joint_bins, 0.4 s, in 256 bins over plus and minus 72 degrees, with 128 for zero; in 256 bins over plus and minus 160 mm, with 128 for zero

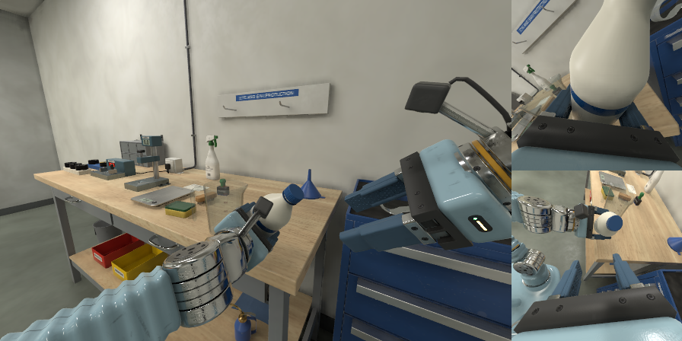R joints 6 5 65 69 0 76 130, 324 54 1090, 22 76 -61, 91 6 40, 58. L joints -7 -34 17 126 102 -32 26, 409 246 999, 98 16 -13, 2 -73 -68, 72. Torso joints 251. Camera 51 48 1208, 84 50 -21, 51 -86 0

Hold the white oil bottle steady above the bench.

91 149 125 106 99 141 139 157 109 118 121 128 151 115 90 170 128
